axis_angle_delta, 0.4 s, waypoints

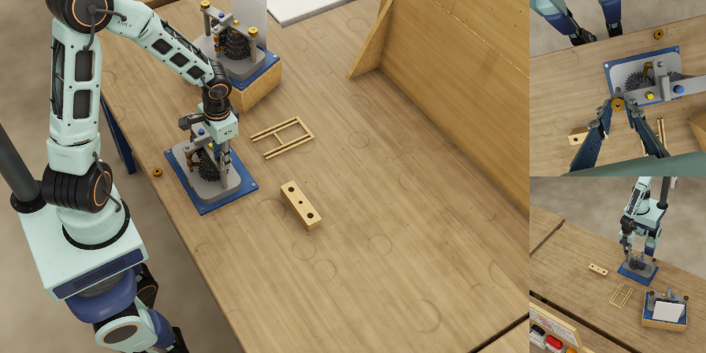R 380 80 175, -1 0 -100, -5 100 0, 26. Base. Camera 46 -723 1301, 29 50 -81, 87 -50 0

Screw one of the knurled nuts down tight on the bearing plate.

position: 0.0 0.0 -0.3; rotation: 0.01 0.07 -1.00 1.2; gripper: 3.7
base: 0.0 0.0 0.0
